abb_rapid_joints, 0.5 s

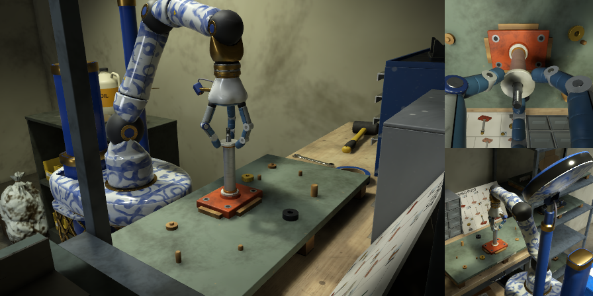R joints -64 20 -80 99 20 78 -79, 454 -6 217, 0 0 -100, 52 86 0, 39, tips 0 -29 146, 23 13 146, -23 14 145. Torso joints 528. Base. Camera 966 -675 477, -59 74 -31, 79 61 -3
MoveAbsJ [-64.2,19.9,-80.3,99.2,19.9,77.9,-78.8], vmax, fine, tool0;
g_MoveTo 39.1;
Set_thumb [0.0,-28.7,145.9];
Set_index [23.5,12.8,145.6];
Set_middle [-23.5,13.7,145.5];
Set_torso [527.5];
Set_base [0.0,0.0,0.0];

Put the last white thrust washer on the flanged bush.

MoveAbsJ [-64.2,19.9,-80.3,99.1,19.8,78.0,-78.7], vmax, fine, tool0;
g_MoveTo 52.5;
Set_thumb [0.0,-35.5,146.0];
Set_index [29.9,17.4,145.9];
Set_middle [-29.7,17.3,145.7];
